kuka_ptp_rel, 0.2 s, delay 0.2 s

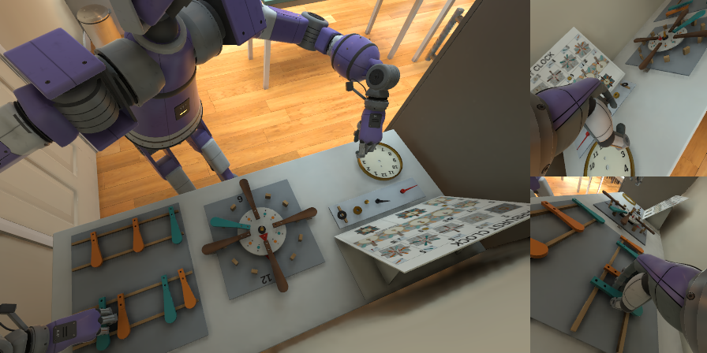R joints 107 99 -130 79 149 -54 -117, 246 -521 18, 0 0 -100, 49 87 0, 14, tips 15 32 125, 23 61 125, 6 62 126, -10 40 65. L joints 48 63 -24 96 90 -67 -41, 476 317 119, 0 0 -100, -59 81 0, 21, tips 17 -21 107, 17 -72 108, 6 -43 74, -10 -40 66. Torso joints 460. Base. Camera 540 -245 785, -29 38 -88, 76 65 3

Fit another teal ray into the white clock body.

R: PTP_REL {A1 -1.93, A2 2.60, A3 6.32, A4 9.01, A5 -6.09, A6 3.80, A7 10.92}
R: GRIP(0.0)
R: SET_middle({middle_x -0.6, middle_y -1.5, middle_z -0.3})
R: SET_ring({ring_x 0.0, ring_y 0.0, ring_z -1.3})
L: PTP_REL {A1 0.19, A2 -0.17, A3 -0.11, A4 -0.21, A5 -0.09, A6 -0.12, A7 -0.05}
L: GRIP(21.7)
